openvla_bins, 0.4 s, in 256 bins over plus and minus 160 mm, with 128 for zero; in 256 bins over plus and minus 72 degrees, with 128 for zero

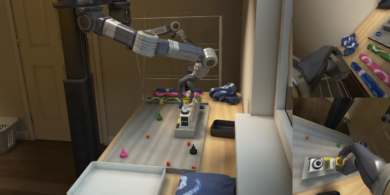R 193 5 1552, 5 95 32, -73 -18 66, 28, tips 15 24 125, 24 66 126, 6 68 125, -10 42 56, -22 42 51. L 292 -240 2083, 5 95 31, -88 -10 46, 60, tips 15 -9 124, 24 -84 125, 7 -84 125, -10 -40 66, -22 -39 60. Base. Camera 674, -5 -95 -32

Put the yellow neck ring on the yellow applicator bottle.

128 129 128 128 128 128 36 128 128 128 128 128 128 128 128 128 128 128 128 128 128 128 128 128 128 128 128 128 159 128 128 128 128 128 128 128 128 128 128 128 128 128 128 128 128 128 128
